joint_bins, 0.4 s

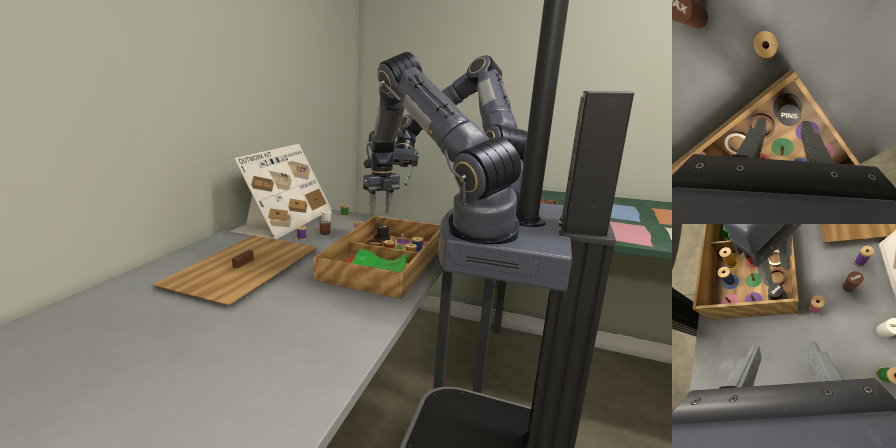R joints 54 35 31 94 -4 62 -115, 427 -322 170, 0 59 -81, 100 0 0, 60. L joints -37 66 7 81 -27 51 18, 420 -142 103, -1 0 -100, -69 -73 1, 45. Torso joints 580. Base. Camera -59 1230 510, 40 -86 -30, -91 -42 1

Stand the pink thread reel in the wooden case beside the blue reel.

128 128 128 128 128 128 128 140 131 158 125 61 139 158 132 103 128 128 128 128
